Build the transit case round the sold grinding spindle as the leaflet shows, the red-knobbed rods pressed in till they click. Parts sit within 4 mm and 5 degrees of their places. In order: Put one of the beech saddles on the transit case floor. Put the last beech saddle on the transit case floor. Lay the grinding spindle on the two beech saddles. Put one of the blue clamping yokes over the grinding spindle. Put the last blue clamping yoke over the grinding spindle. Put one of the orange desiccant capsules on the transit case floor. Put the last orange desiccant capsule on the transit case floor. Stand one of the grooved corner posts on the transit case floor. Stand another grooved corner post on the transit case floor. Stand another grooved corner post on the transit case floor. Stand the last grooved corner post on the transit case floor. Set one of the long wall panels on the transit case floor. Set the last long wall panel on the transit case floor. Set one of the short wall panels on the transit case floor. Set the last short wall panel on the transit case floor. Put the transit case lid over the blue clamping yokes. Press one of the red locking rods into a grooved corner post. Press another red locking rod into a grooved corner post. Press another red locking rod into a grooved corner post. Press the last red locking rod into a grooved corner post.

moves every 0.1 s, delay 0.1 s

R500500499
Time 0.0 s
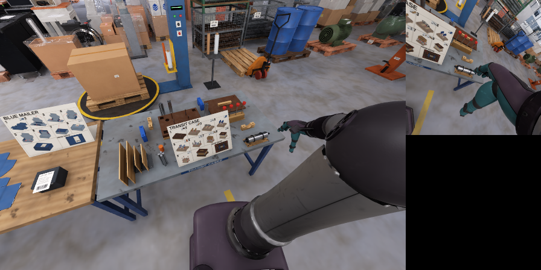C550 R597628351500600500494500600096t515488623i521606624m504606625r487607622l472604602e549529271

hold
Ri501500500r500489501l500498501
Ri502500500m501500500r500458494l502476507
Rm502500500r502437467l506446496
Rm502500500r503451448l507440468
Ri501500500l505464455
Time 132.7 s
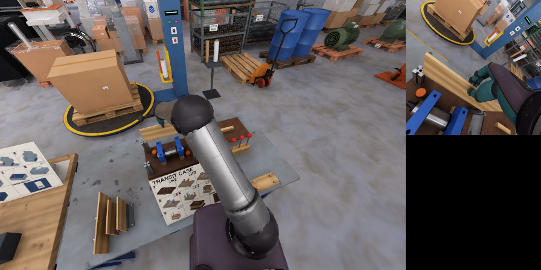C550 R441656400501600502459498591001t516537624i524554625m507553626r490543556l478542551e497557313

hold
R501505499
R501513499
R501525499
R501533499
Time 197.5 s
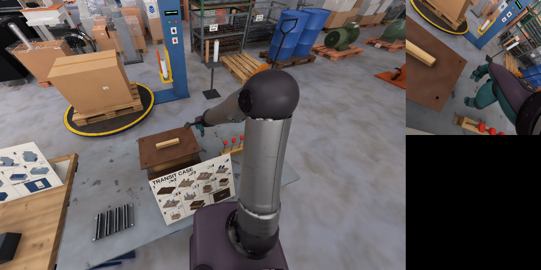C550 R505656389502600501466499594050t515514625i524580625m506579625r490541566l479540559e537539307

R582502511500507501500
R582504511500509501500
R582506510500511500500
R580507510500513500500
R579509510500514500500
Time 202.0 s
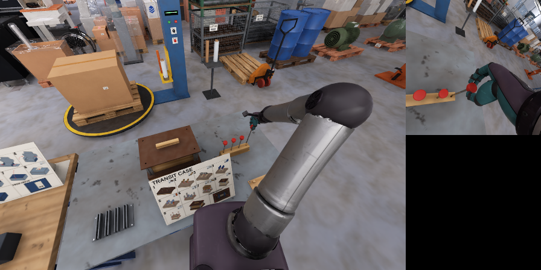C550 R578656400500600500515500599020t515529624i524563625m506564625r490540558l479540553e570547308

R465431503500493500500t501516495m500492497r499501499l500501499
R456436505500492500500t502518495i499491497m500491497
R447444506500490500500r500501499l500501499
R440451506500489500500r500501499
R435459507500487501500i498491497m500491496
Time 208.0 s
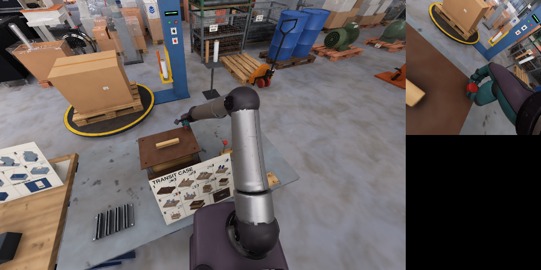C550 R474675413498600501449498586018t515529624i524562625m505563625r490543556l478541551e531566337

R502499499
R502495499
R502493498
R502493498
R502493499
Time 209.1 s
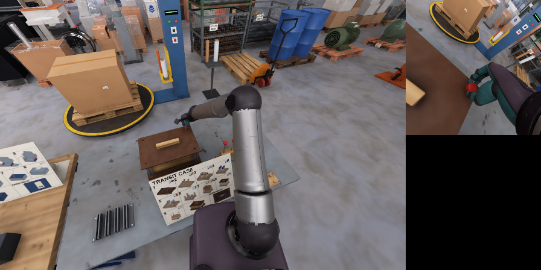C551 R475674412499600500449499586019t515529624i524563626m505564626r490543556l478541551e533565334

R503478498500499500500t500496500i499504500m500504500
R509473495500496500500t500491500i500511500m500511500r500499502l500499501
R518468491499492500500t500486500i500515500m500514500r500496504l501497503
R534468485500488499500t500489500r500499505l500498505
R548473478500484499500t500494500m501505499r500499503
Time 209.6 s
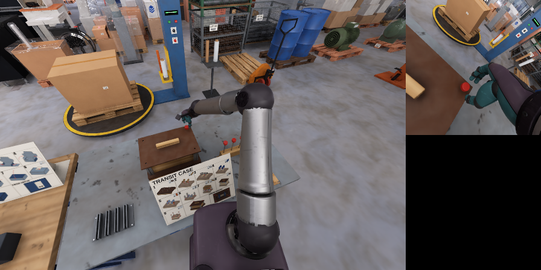C550 R480662410499600500443499582047t515516624i524578626m505578626r490541560l479539554e544560332

R558481473500482499500r500500502l500500502
R563488471500483500500r500500502l501500502
R566495470500485500500r500500502e581514476
R567501469499488500500r500500502e576516472
R567506469499491500500r500500502l500500502
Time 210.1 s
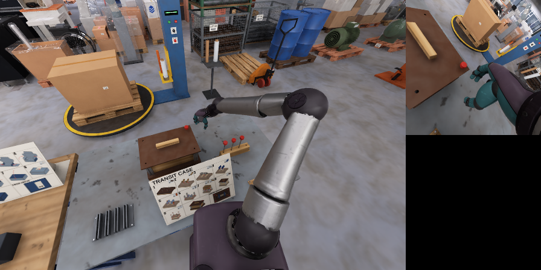C550 R502657400500600501427500568051t515514624i524580626m506579625r490541563l479539557e569560325

R567510469499494500500r500500502
R565515470t500501500r500500502
R562519471500498500500l500500501
R553523475
R542526479
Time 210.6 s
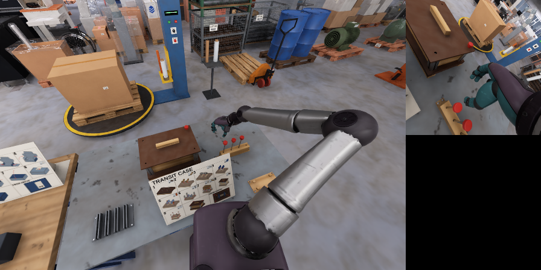C550 R531664388500600501422500563050t515514624i524580626m506579625r490541566l478539559e597568309

R528526486
R515523492
R506515496
hold
hold
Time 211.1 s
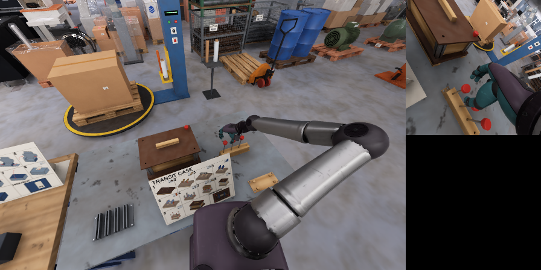C550 R538672384500600500422500563050t515514624i524580626m506579625r490541566l478539560e602573307

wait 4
R498500499
hold
hold
R499499499
hold
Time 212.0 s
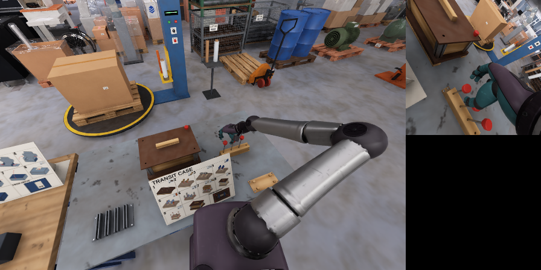C550 R538672384500600500422500563050t515514624i524580626m506579625r490541566l478539560e602573307

hold
R498505499t500505500i500494499m500496500
R498510500499500501500
R498515500t500505500i500495500m500496500
R499516499t500504500i500496500m500496500
R499513499t500504500i500496500m500496500
R499509499t500504500i500495500m500496500
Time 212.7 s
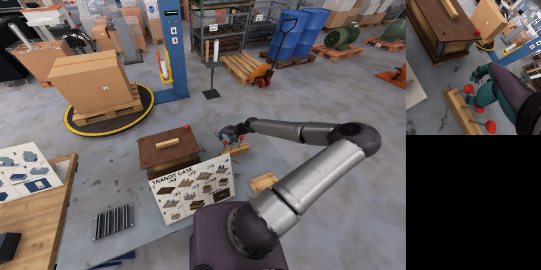C550 R537677384499600499422500563039t515520624i524573625m506574625r490541566l478539560e602576309

Rt500504500i500496500m500496500
R500502499t500504500i500496500m500496500
Rt500504500i500495500m500496500
Rt500504500m500496500
Rt500505500i500495500m500496500
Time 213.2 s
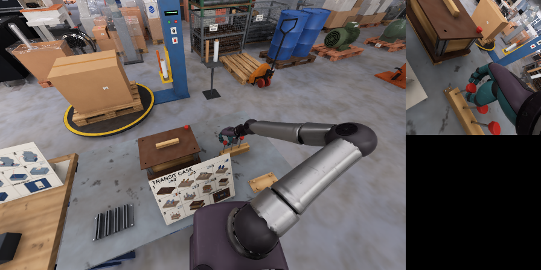C550 R537679384499600499422500563026t515526625i524566625m506568625r490541566l478539560e602577310

Rt499500500i499500500m500496500
Rt500499500m500496501
R500498499t500508498i499496499m500498499
R500490499t501516496i500493498m500497498r500500497l501500497
R500480499t501513497i500495499m500498498
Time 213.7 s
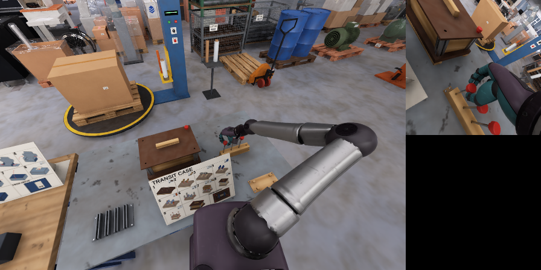C550 R537679384499600499422500563022t515526625i523564625m506564626r490541566l478539560e602577310

R500464499t501513497i499494498m500495498r500500497
R498451498i499493498r499500497l501501497e498479481
R492440496500498500500
R483434493500497500500t502513496m499494498r500500497l500500498
R468435489500494500500t502515496i498492498r500501497l500500498
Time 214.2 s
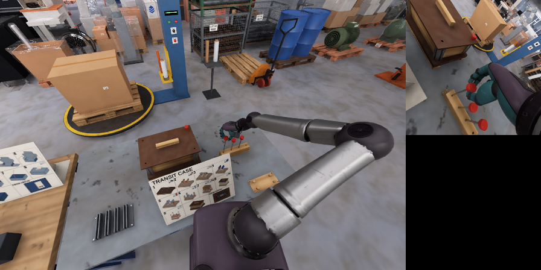C550 R536662384499600500422500562020t515529624i524563625m507565625r490541560l479540555e601567303

R455441485500492500500t502516495i498491497m499493497l500500498
R444449481500490500500t502518495i498490497m500492497r500501498l500501498
R438456479500490500500r500501498
R434461478500489500500t502518494l500501499
R432466477500488500500r500501499l500501499e474484512
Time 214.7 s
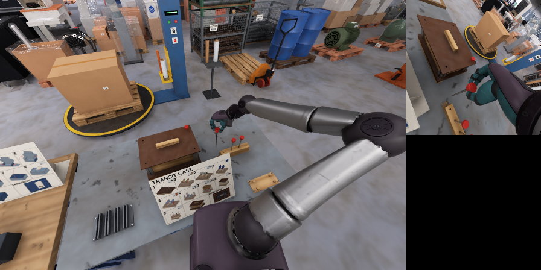C550 R519641379500600500416500554019t515529624i523563625m506564625r490542557l479540552e593558300

R430470476500488501500
R429473476500488501500
R428475476500488501500
R428477476500487500500
R427480475500487500500
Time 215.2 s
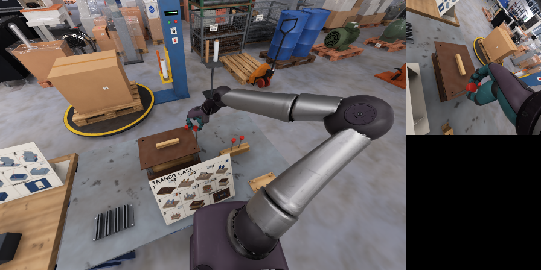C550 R490629369500600500408500538019t515530624i523563625m506564625r490543556l478541551e581551306

R427483475500487501500
R426486474500488501500
R427489475500488501500e455504528
R426492474500487501500e452507529
R426496475501487501500e449511529
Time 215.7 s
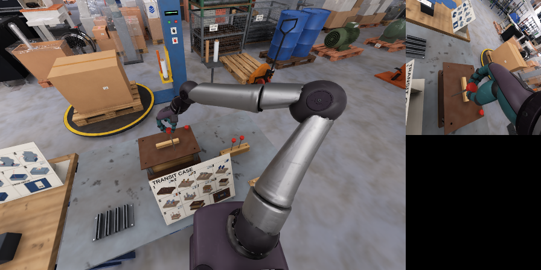C550 R459622359500600499402500521019t515530624i523564625m506564625r490543556l478541551e563550316

R427502475501487501500
R430509475501488501500
R440519478500490501500
R452526483500492501500
R471528489
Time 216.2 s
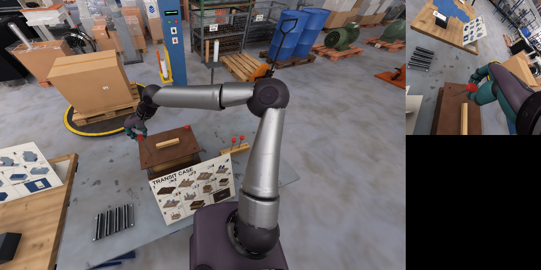C550 R430624349499600500400499503019t515530624i523564625m506564625r490543556l478541551e541555327

R486526494501497500500
R496517497
hold
R501502499500500501500
hold
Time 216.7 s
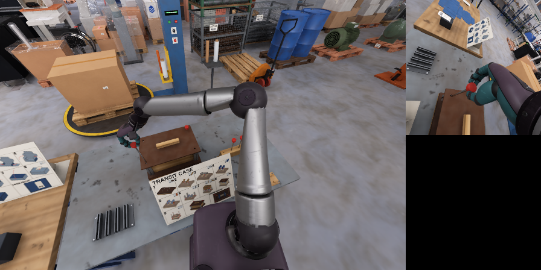C550 R422633347500600500400500498019t515530624i523564625m506564625r490543556l478541551e533560331

Rt503517495i499489497
hold
hold
hold
R502498498
R503498498
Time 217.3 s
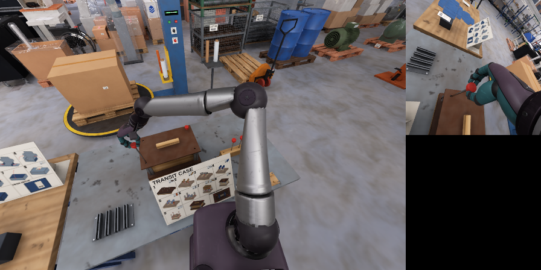C550 R422633347499600500400499498019t516529624i524563626m506564625r490543556l478541551e534560331

hold
R502499499
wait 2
R502500500499500501500
R502500500
R502501500498500502500
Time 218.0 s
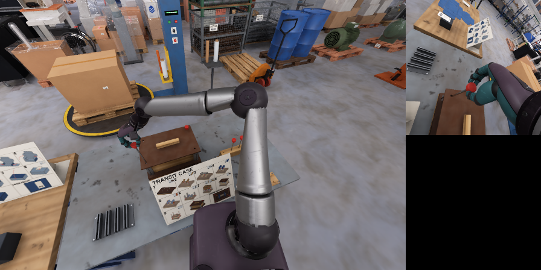C550 R422633347498600499400498498019t516529624i524563626m506564625r490543556l478541551e534560332

R502501500
R502502500
R501503499
R501504499
R501505499
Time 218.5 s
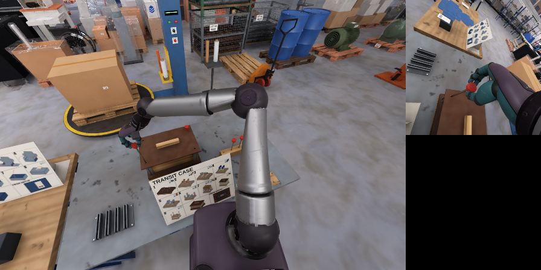C550 R422635347497600498400497498019t516529624i524563626m506564625r490543556l478541551e535561333

R501505499
R501505499
R501504498
hold
R502500499
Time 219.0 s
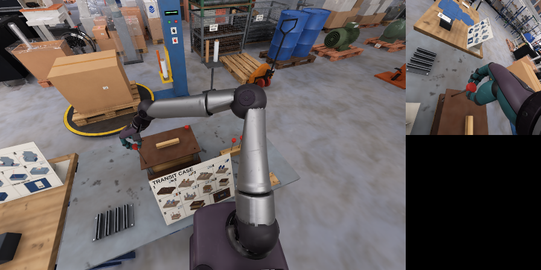C550 R422637347497600497400497498019t516529624i524563626m506564625r490543556l478541551e535562333

hold
hold
Ri497489496
R501500499t502521493i497487495m500490496
R501507498t503530488i497482493m499486493
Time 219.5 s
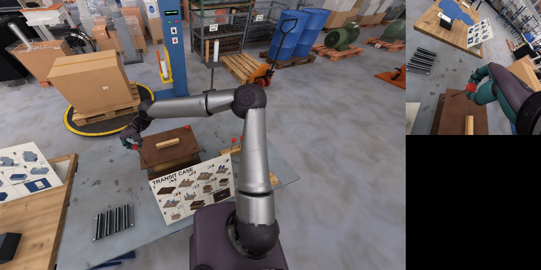C550 R422637347497600498400497498019t516529624i523563625m506564625r490543556l478541551e535562333

R501516498t503531487
R502529498t504533487i497481493m499485494
R502540499m500485494e494518512
R502550499
R501555499
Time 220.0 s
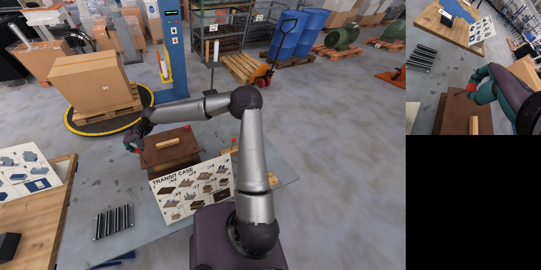C550 R423647347497600497400497498018t516530624i523563625m506563625r490543556l478541551e533565335

R501556498
R501554498
R502545498t502532486
R502535499
R502525499
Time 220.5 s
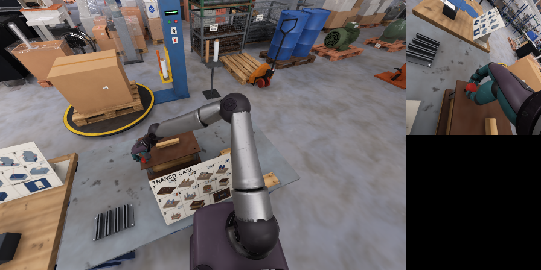C550 R423669347497600497400497498018t516530624i523563625m506563625r490543556l478541551e529574341

R501518499
R501515499
R502516499
R502517499
R502515500t503534486i498483494m499486494
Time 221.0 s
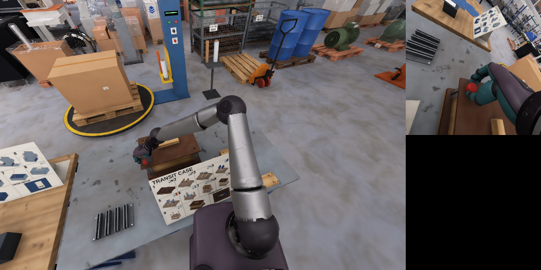C550 R421674347496600498400496498018t516529624i523562625m506563624r490543556l478541551e525578343

R502507500
R502500500
R502496500
R502494500
R502494500
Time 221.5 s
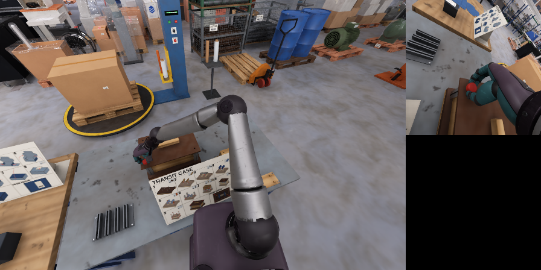C550 R422674347497600497400497498018t516530624i523563625m505563625r490543556l478541551e526577342

hold
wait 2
R501494500t501517495i499490497m500492497
R501492500t500499500i500499500m500499500
R501485500t500498500i500502500m500502500
R504476500t500497500i499504500m500504500
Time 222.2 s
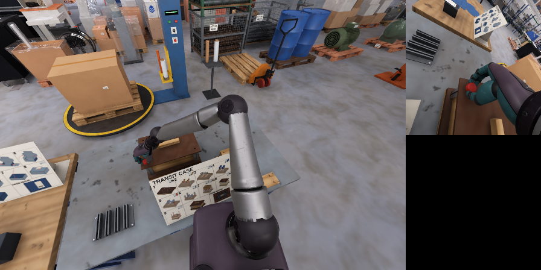C550 R423672347497600497400497498021t516528625i523564626m505564626r490543556l478541551e528576341

R515470503500502500500t500490500i500510500m500511500r500499502l500499501
R529467507500504500500t499486500i500514500m501514500r500499504l501497503
R548468514500507500500l501498505e546476488
R563473518500509499500r500499506e556477485
R572480521500511499500i501501500l500500502e561480482
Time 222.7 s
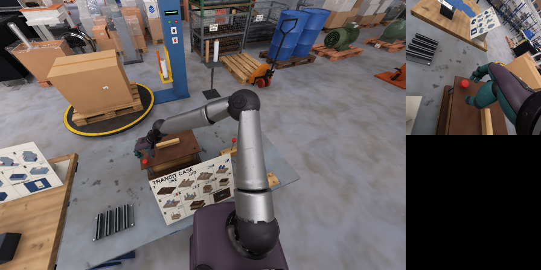C550 R430661350497600498400497502047t515516624i523578626m506578625r490542560l479539554e537569338

R575486522500512499500r500499504l500500502
R576491523500512499500
R577494523500512499500r500500502l500500502
R578497523500511499500
R578499523500511499500l500500502
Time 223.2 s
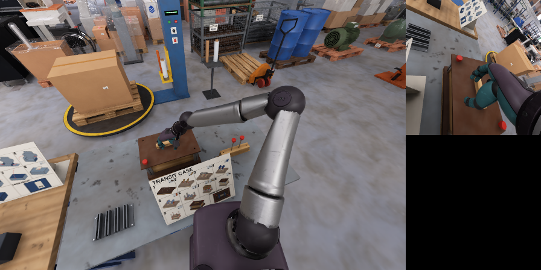C550 R460655359497600499402497519050t515514624i524579626m506579625r490540565l479539558e561562330

R578501523500511499500
R577502524500512499500
R577504524500512499500
R577505524500512499500e546512473
R577507524500512499500
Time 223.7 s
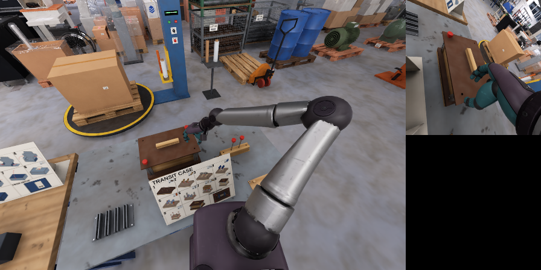C550 R495656371498600500407498536051t515514624i524579626m506579625r490540566l478539560e587564316

R577508523500512499500
R576510523500512499500
R576512523500511499500
R575514523500511499500
R573518522500511499500
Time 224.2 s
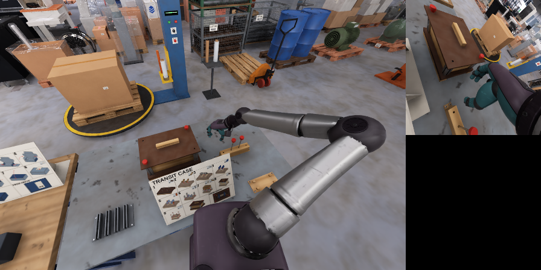C550 R523660381499600500414499550051t515514624i524579626m506579625r490540566l478539560e599569308

R565521520500510499500
R555524517500509499500e518524493
R538525511
R522523506
R510515502
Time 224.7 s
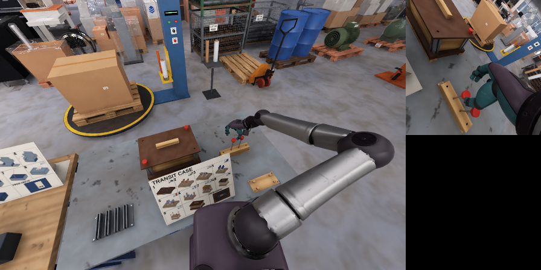C550 R549669389499600500421500561051t515514624i524579626m506579625r490540566l478539560e608579303

R503508500501501499500
hold
hold
R499499499500500500500
hold
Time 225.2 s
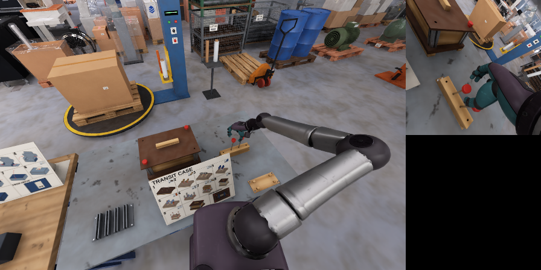C550 R552673390500600500422500563051t515514624i524579626m506579625r490540566l478539560e609581304

hold
hold
hold
hold
R498499499
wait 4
R500505499t500505500i500494500m500495500
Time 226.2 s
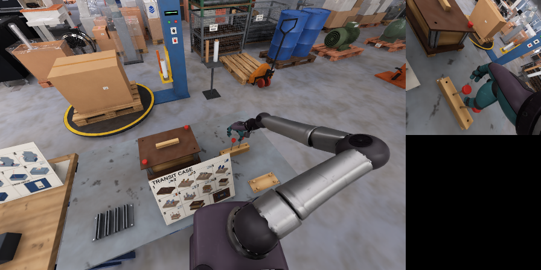C550 R551673390500600500422500562051t515514624i524579626m506579625r490540566l478539560e609581304

R500510499
R500515499t500505500i500493499m500495500
R499515499t500504500i500493499m500495500
R499513499t500504500i500494500m500495500
R499509499t500504500i500496500m500495500
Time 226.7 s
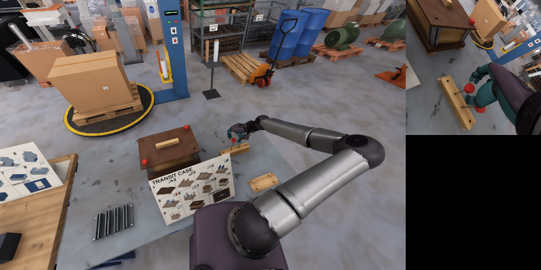C550 R551677390500600500422500562036t515520624i524569625m506572625r490540566l478539560e609583305

Rt500504500i500495500m500495500
Rt500505500i500495500m500495500
Rt500505500i500495500m500495500
Rt500505500i500495500m500495500
Rt499500500i500499500m500495500
